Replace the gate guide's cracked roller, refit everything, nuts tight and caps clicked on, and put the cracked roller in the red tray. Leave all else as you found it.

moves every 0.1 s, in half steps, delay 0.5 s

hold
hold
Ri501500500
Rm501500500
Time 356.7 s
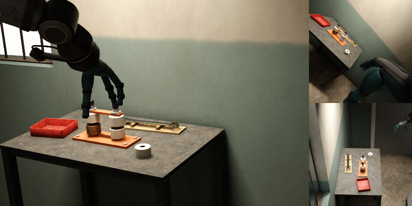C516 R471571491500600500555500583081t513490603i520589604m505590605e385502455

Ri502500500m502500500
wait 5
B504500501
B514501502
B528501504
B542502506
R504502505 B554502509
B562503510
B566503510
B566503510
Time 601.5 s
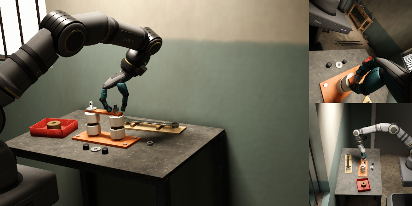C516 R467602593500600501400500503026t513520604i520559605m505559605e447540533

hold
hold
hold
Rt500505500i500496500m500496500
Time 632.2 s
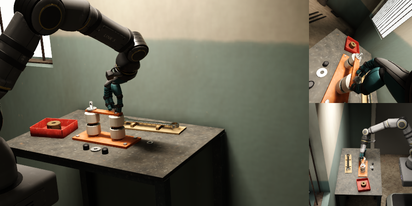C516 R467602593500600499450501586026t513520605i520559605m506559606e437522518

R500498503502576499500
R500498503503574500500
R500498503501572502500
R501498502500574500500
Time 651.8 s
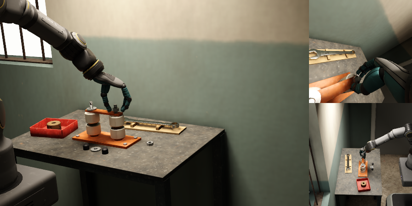C516 R467602593499600500600501492026t513520604i520559605m505559605e404517532

R499500498501640502500
R500500497501636502500
R500498497498600501500
R502498496498556501500
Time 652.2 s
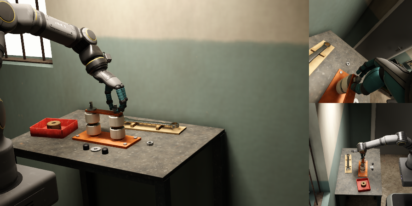C516 R467602593500600501563500423026t513520604i520559605m505559605e403529549

R502498499
hold
hold
R502500499501500502500
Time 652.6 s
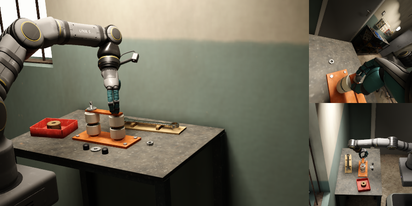C516 R467603593501600500483500401026t513520604i520559605m505559605e419546559

hold
hold
Rt500505500i500495500m500495500
Rt500510500i500489500m500490500
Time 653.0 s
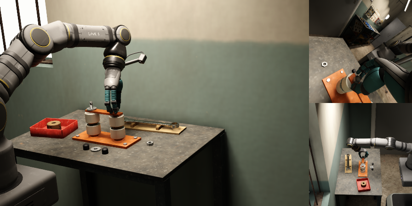C516 R467602593500600500474500403026t513520604i520559605m505559605e421548559

Rt500504499i500498499m500498499
Rt500501500i500498500m500499500
Rt500502499i500497499m500498499
Rt501509498i500493499m500494499
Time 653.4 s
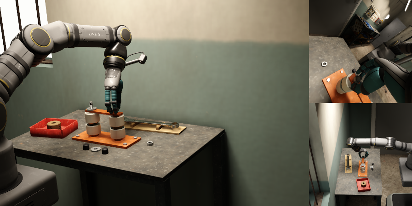C516 R467602593500600500474500403026t513520604i520559605m505559605e421548559

Rt501514496i499491498m500492498
Rt501515495m500493497
R500498500500480500500
R500498500500438500500i499492497
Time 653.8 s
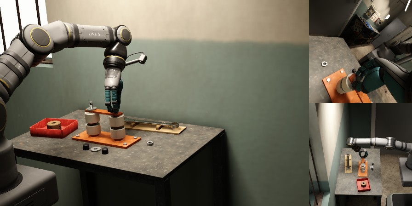C516 R467602593500600500474500403016t513525604i520554605m505554605e421548559

R502498499500398500500
R502498499500370500500t501513496
R502498499499360498500
R499498498499358498500i498495499m499493498
R499498498499358498500
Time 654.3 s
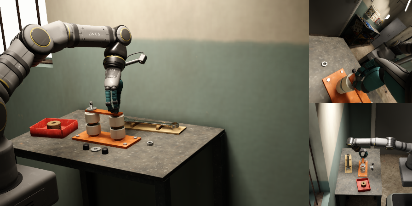C516 R467603593500600500476500403011t513527604i520551605m505551605e421548559

R499498498500358500500
R500498497500358500500
R500500497500358500500
R500500497500358500500
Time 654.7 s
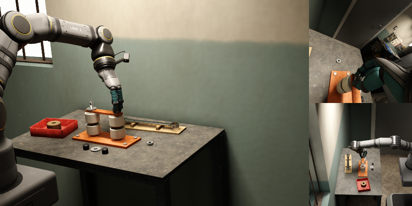C516 R467603593500600500538501407009t514528604i520548604m506551604e409537555

R499500498500358500500t497514495
R500500497500366500500
R500500497500388500500
R502500496502408499500
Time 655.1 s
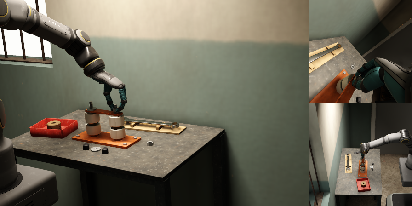C516 R467602593500600500593500462009t515528604i520549605m504550605e401522541

R503500498502422499500t497512496i499495498
R505500496502426499500
R505500496500426500500
R506500498500424500500
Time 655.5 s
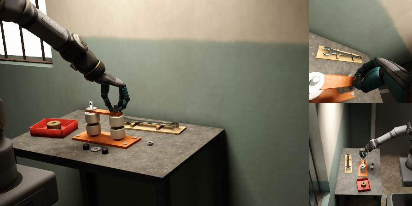C516 R466602593499600499592501540009t515528604i520549605m504551605e405514526

R504500499501420502500
R504500499501404502500
R506500501501384502500
R506500501501368502500t496511496m501493497
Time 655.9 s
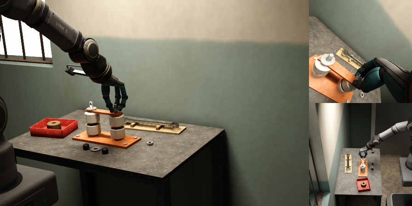C516 R466603593500600499561501579009t514528604i520549605m504551605e413512519

R506500501502360503500
R506500501502358503500
R506500501500358503500
R504500502500358503500
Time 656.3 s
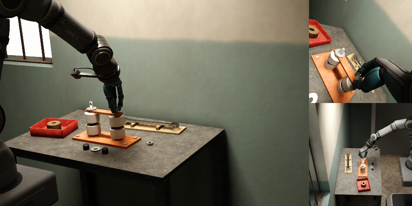C516 R466602593501600498521501598009t514529604i520550605m504551605e421514516

R504500502498360501500
R503500500500360500500
R503500500500360500500t496513495m499494497
R501500502498358501500
